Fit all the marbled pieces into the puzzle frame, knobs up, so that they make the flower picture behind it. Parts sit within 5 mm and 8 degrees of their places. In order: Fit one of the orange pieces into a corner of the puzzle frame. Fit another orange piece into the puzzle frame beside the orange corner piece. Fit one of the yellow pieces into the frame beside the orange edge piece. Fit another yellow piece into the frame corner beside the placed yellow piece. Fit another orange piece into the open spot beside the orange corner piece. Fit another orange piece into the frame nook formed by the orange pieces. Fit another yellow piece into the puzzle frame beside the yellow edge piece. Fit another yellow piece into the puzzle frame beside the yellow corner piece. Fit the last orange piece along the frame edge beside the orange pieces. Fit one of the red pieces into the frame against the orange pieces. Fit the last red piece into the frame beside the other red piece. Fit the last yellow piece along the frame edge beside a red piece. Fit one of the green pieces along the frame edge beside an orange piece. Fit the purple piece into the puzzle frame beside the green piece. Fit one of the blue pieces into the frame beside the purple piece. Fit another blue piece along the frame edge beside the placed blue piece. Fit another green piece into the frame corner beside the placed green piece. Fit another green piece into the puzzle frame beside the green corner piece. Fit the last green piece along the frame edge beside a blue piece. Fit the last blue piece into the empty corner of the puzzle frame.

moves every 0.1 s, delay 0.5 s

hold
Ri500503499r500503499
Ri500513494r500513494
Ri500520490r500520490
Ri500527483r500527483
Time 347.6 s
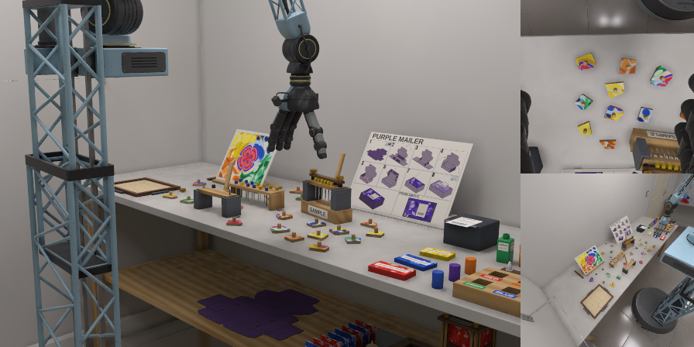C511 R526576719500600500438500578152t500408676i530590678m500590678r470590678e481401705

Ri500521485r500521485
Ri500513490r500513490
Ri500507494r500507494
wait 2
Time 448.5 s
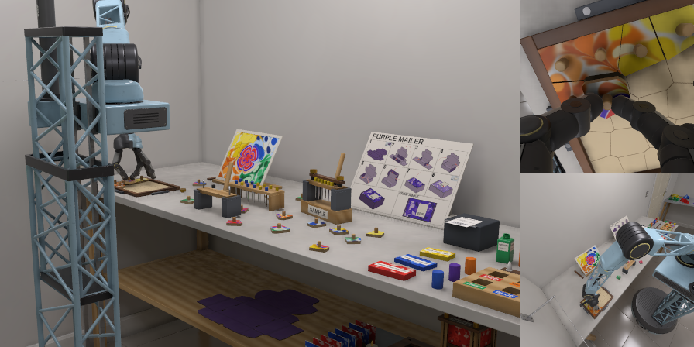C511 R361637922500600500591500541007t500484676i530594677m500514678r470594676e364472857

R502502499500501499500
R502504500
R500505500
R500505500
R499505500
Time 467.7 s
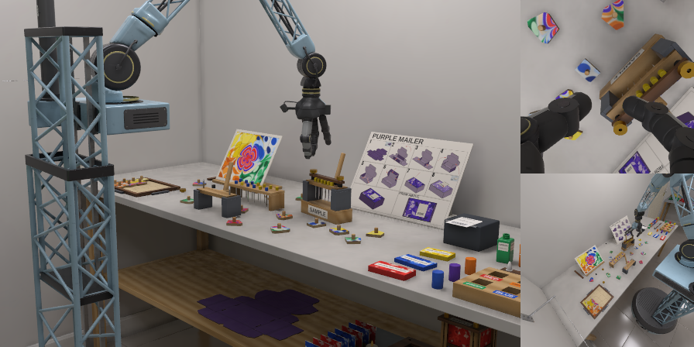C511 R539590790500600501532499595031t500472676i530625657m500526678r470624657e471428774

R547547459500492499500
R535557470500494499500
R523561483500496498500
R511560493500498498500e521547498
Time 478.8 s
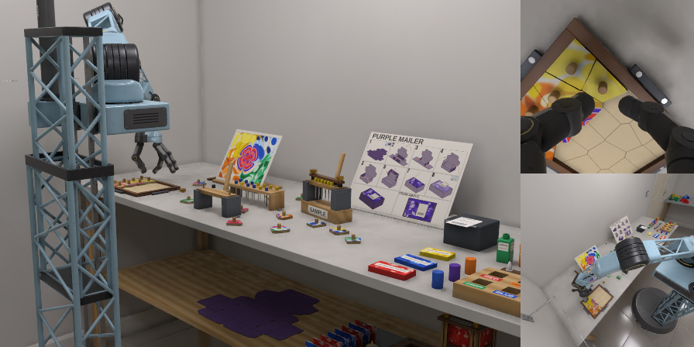C511 R380631939500600500600500492027t500473676i530611667m500524678r470609669e357481859

R548477450499471500500i500502498
R549477450499470500500
R549478450499470499500
R549479450499471499500
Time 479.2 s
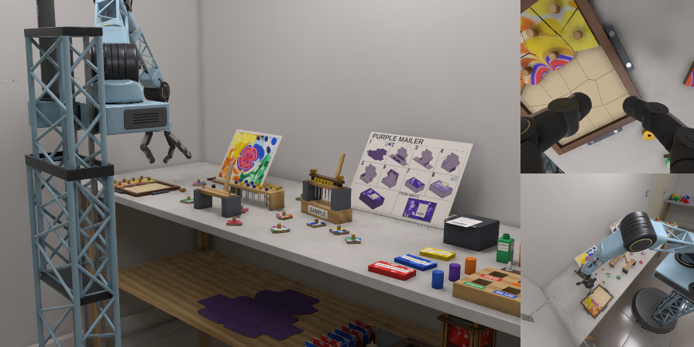C511 R394618925500600500598500521032t500471676i530624657m500527678r470623659e368462853

R548481450499471500500
R549481451499471500500
R549483451499471500500
R546484452499471500500
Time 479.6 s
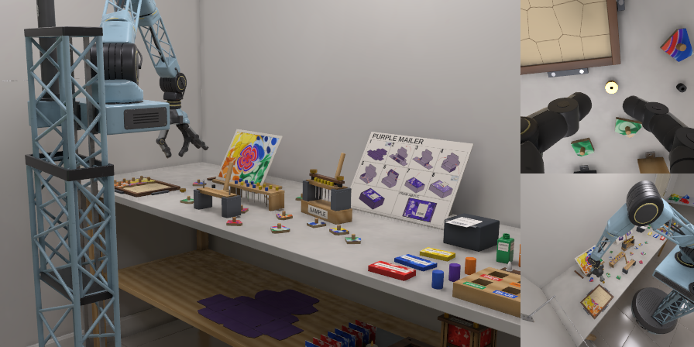C511 R414609905500600500580500559032t500471676i530623659m500527678r470624658e386444845

R545485454499473500500
R544486456499474500500
R542488457499475500500
R541489458499475500500
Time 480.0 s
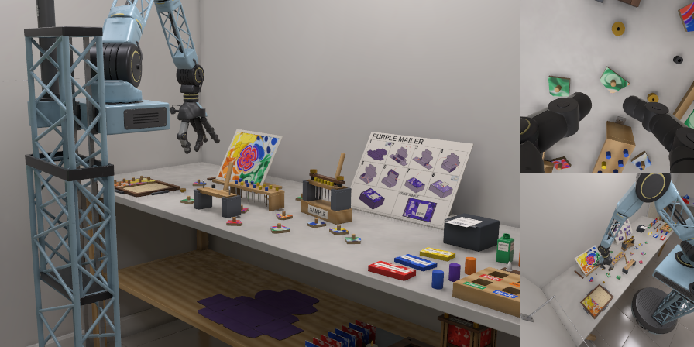C511 R433601885501600501549499587032t500471676i530623659m500527678r470623658e406432832

R540490459499476500500e529490467
R540492459499476500500e527492468
R539494460500477500500e527494468
R539495460500477500500
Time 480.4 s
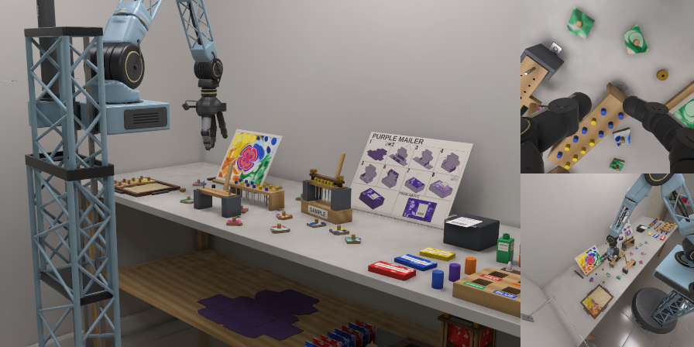C511 R452594867500600501512499599032t500471676i530623659m500527678r470623658e424423818

R539497460499477500500
R539501459499476500500
R540510459500475500500
R542519457500475500500
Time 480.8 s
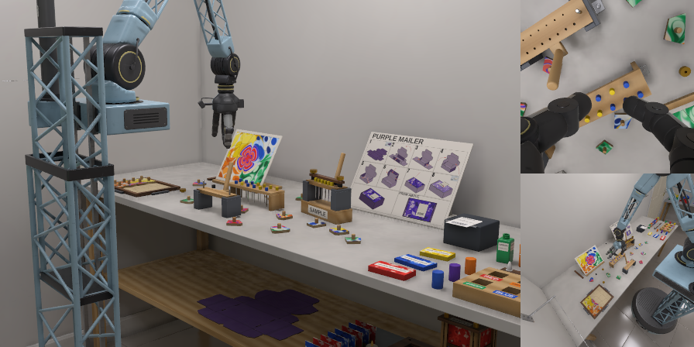C511 R466591852500600500481500598032t500471676i530623659m500527678r470623658e436419804

R545533454500473500500
R546545452500472499500
R545552453500473499500
R542553457500475499500
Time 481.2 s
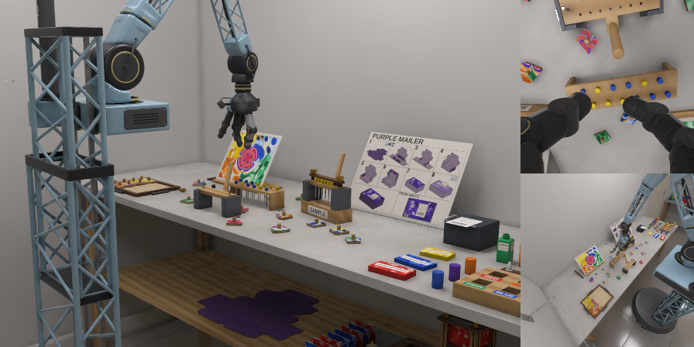C511 R482589836500600500450500586032t500471676i530623659m500527678r470623658e448418791

R533552466500480499500
R523552476500485499500
R513547487499492499500
R506540495500496499500
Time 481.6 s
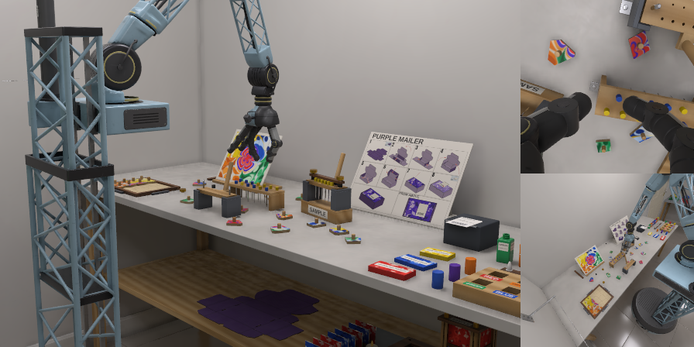C511 R502601816499600500418499558032t500471676i530623659m500527678r470623658e468427780

R501528499500499499500
R500517500
R500508501
hold
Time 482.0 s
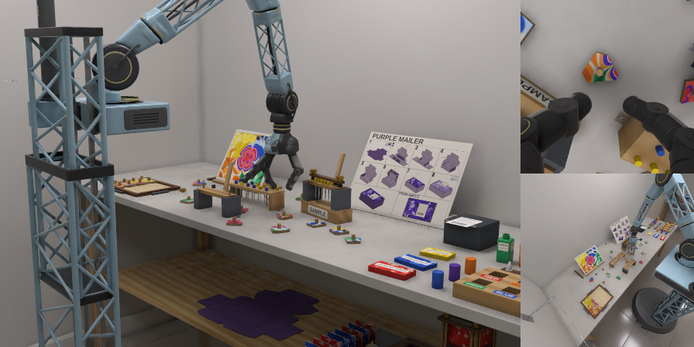C511 R515620803499600501406499533032t500471676i530623659m500527678r470623658e488445772

hold
hold
hold
hold
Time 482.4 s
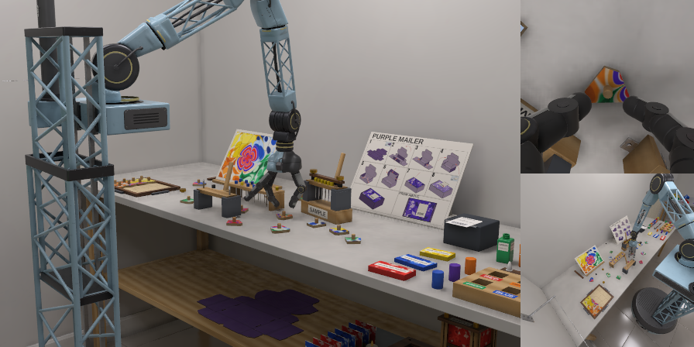C511 R517635800499600500404499528032t500471676i530623659m500527678r470623658e494455776

R498500501
hold
hold
hold
R500502499t500502500i500502498m500498500
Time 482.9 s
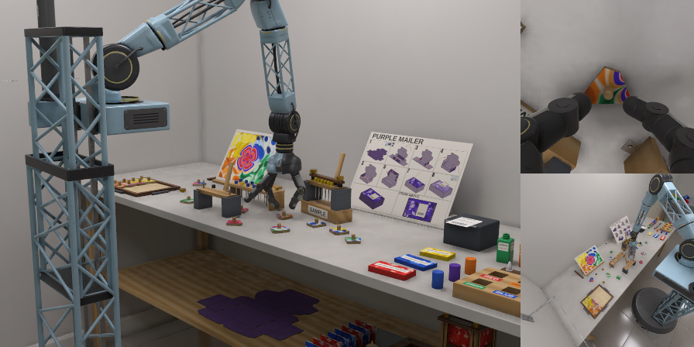C511 R518636800500600500404500528032t500471676i530623659m500527678r470623658e494456777

R500506499t500505500m500494500
R500511500t500505500
R500513500t500505500m500494500
R500511500t500505500m500494500
R500507500t500505500m500494500
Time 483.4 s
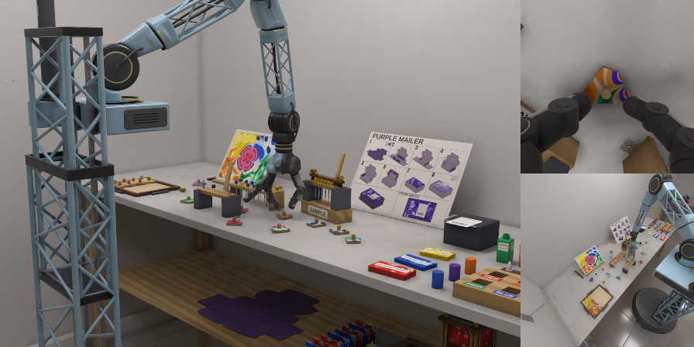C511 R517636801500600500404500528032t500471676i530623659m500527678r470623658e494456778

R500504500t500505500m500494500
Rt500505500m500494500
Rt500505500m500494500
Rt500501500m500498499
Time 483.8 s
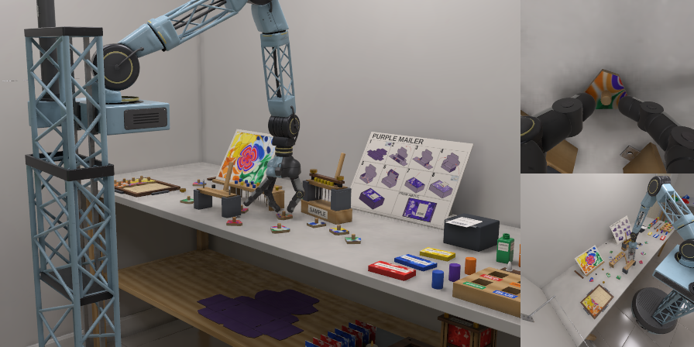C511 R517639801500600500404500528023t500475676i530622659m500522678r470623658e495459779

Rt500503498i500502498m500494497r500500499
R500500500t500506497i500498501m500490495r500497503
R500494500t500507497i500494505m500487495r500493506
R500484500i500492506m500488495r500492506
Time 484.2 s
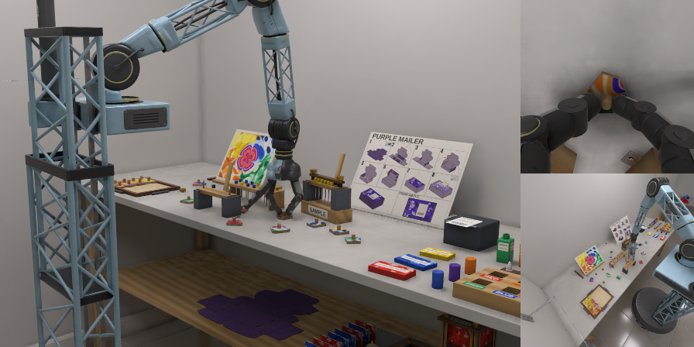C511 R517642801500600500404500528010t500481676i530622660m500514679r470623658e496460780

R499469500i500494504r500491507
R498456500500501500500i500496503r500493505e481463486
R494446504500503500500i500499500r500494504e474456486
R489443509500505500500
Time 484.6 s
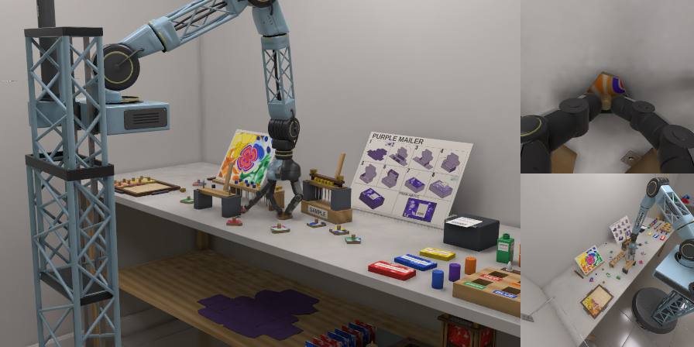C511 R517642801500600500404500528007t500482676i530618663m500513678r470620661e496460780

R477442517500510501500i500501499r500496502
R466444524500516501500i500495503r500496502
R454450534500522501500i500493504r500496502
R446458539500525501500i500494503r500495503
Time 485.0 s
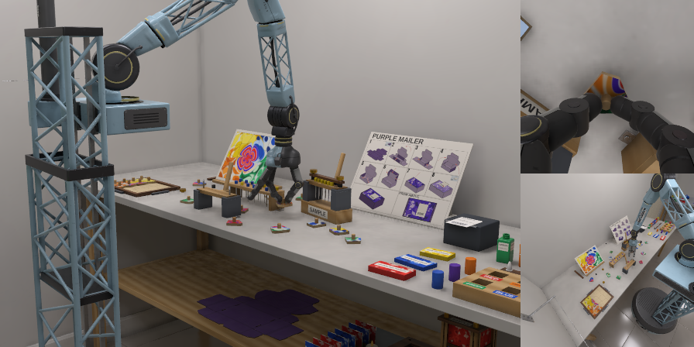C511 R517628801500600500404500529007t500482675i530607671m500513678r470610669e491451776

R446471540500526501500i500496502r500495503
R449481537500524501500i500496502r500496502
R452489535500523501500
R453493534500522501500
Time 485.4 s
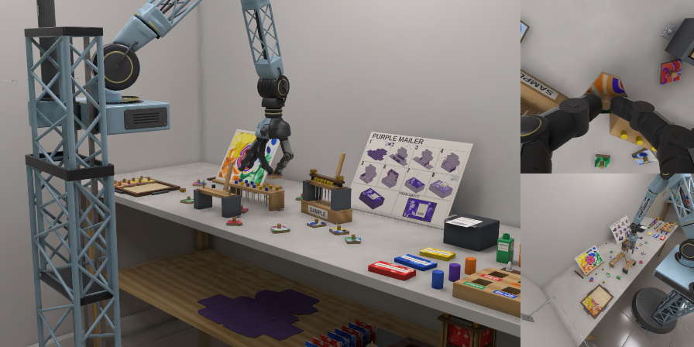C511 R506605808500600500411500545007t500482675i530605671m500513678r470604672e476432774

R455495533500521500500t500507497i500498501r500498501
R454499533500521501500e472498525
R453502534500522501500e479501522
R453504534500522501500e484503521
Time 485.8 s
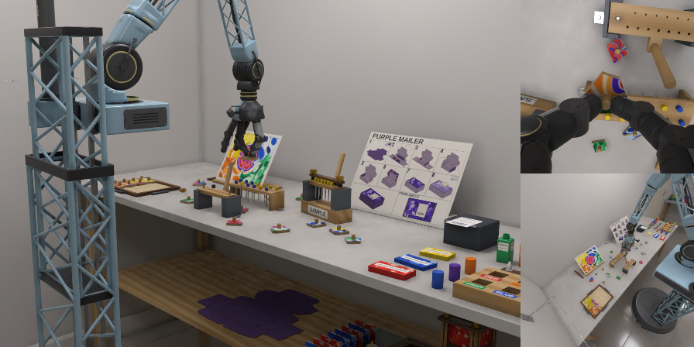C511 R488594821500600500429500570007t500482675i530600674m500513678r470600675e456420784

R454506534500522500500e485505522
R454509534500522500500e485507524
R454510533501522501500e485509525
R456510532501521501500e481509526
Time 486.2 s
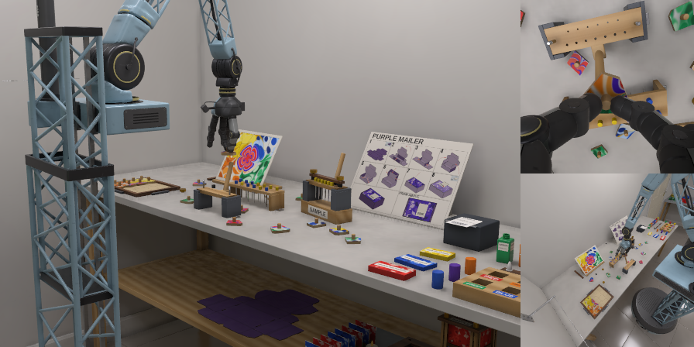C511 R466592836500600500457500590007t500483675i530597676m500513678r470598676e442417796

R457510530501520500500e475509528
R456511530500520500500
R455511532500521501500
R455512532500522501500
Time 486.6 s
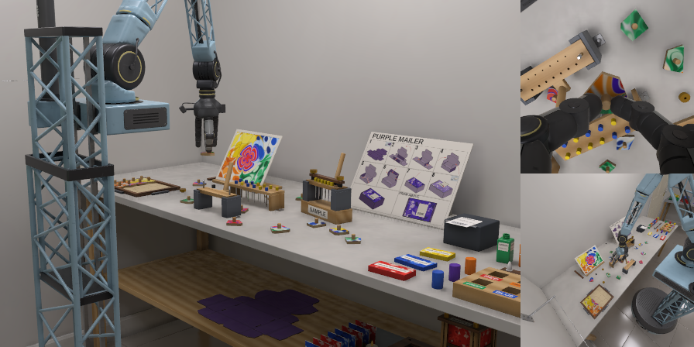C511 R450595848500600499483501599007t500483675i530597676m500513678r470597676e434419805

R453514533501522500500
R451515535501523500500
R448516537501524500500
R447517538500525500500
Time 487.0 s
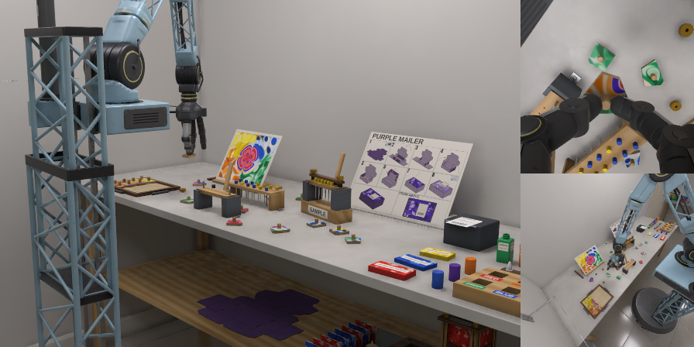C511 R429600862500600500516500599007t500483675i530597676m500513678r470597676e424423817

R444519540500526500500
R441521542501527500500
R441522542501528500500
R441523541501528500500
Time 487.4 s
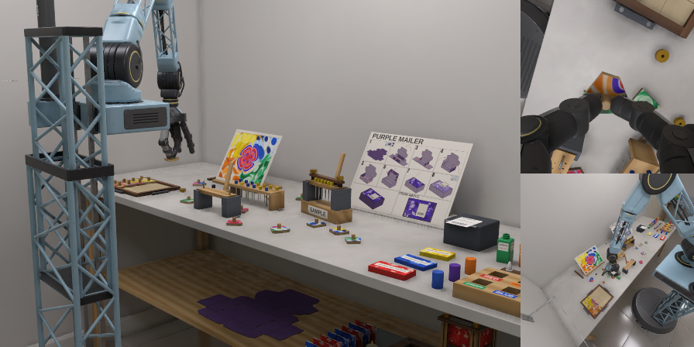C511 R410605876500600500547500588007t500483675i530597676m500513678r470597676e408429829

R447526538501525500500
R454529532501521500500
R467533524501516500500
R479536515501510500500
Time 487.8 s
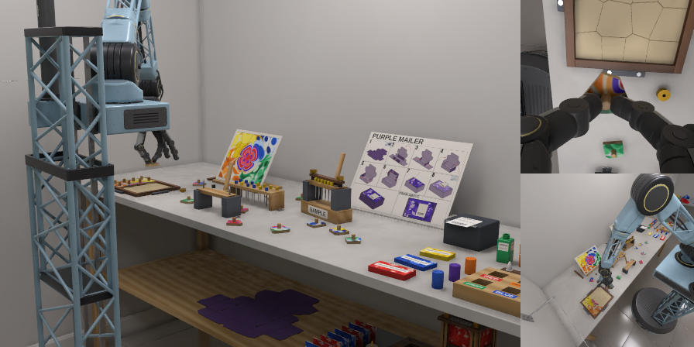C511 R387614892500600499576501565007t500483675i530597676m500513678r470597676e387439840

R490533507501505500500
R497524503
R501512500
hold
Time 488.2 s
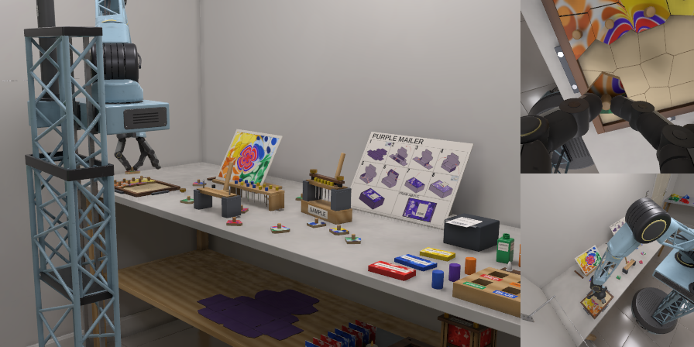C511 R368623905500600499592500538007t500483675i530597676m500513678r470597676e366454848

hold
R500500500
hold
hold
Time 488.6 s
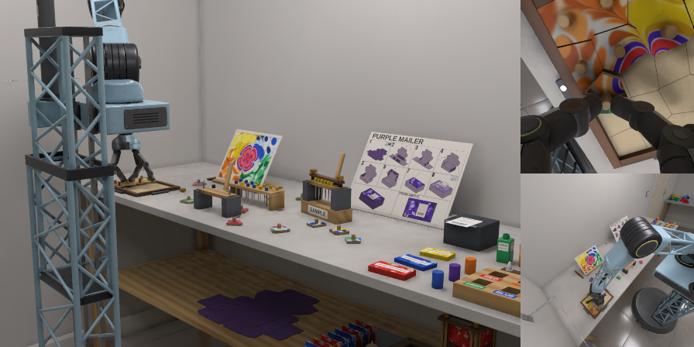C511 R362637910500600499596500529007t500483675i530597676m500513678r470597676e360466853

R502501499
R503502499
R502504499
R501505500
R499505500
R499505501
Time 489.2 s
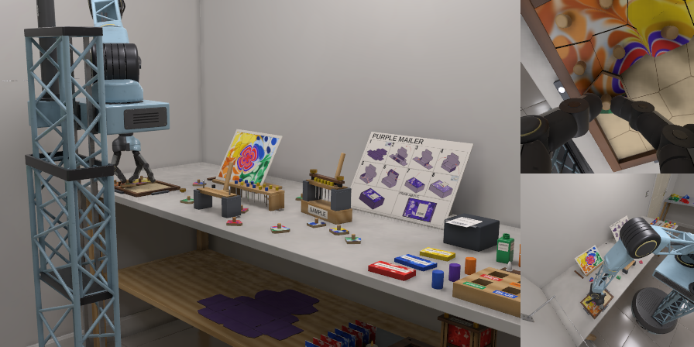C511 R362637910500600500596500529007t500483675i530597676m500513678r470597676e360467854

R498504501
R498503501
hold
hold
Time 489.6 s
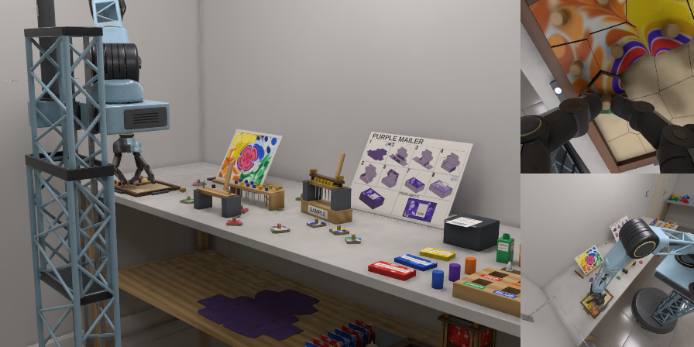C511 R363639910500600500596500529007t500483675i530597676m500513678r470597676e361468854

R500501499
hold
Rt500505498i500499500m500492497
Rt500501499i500499500m500498499
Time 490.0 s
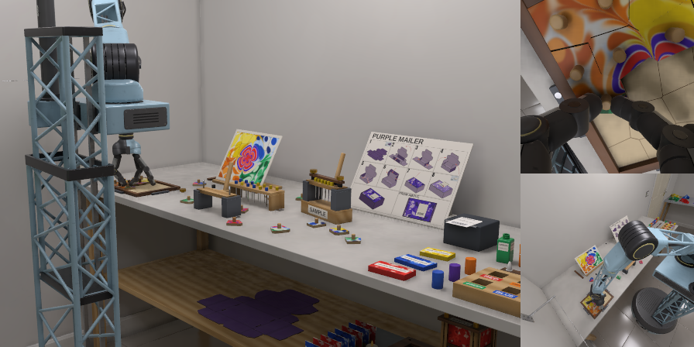C511 R362641910500600500596500529006t500483675i530597676m500513678r470597676e360469855

R500502499t500499500i500501500m500501500
R500501499i500501500
Rt500499500m500501500
R500500500t500498500m500501500
R500498500t500496500m500504500
R500493500t500491500i500510494m500510500r500510494
R501484499t500489501i500516491m500512500r500516490
R505472496500503500500t500493500i500516490m500508500r500520487
R510464491500506500500t500497500i500513490r500516489
R519467482500512500500i500506495r500511491
